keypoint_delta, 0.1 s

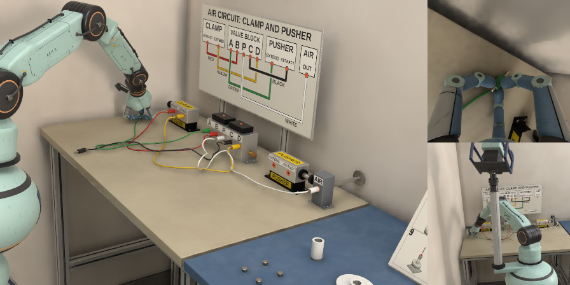R -241 663 2087, 2 81 59, 87 -30 38, 12, tips 0 -15 132, 11 6 131, -13 7 132. Base. Camera 671, 2 34 94, 100 -4 0

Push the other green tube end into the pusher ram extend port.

R500505500510496504489503495t500502499i496498498m505497497 B500500500
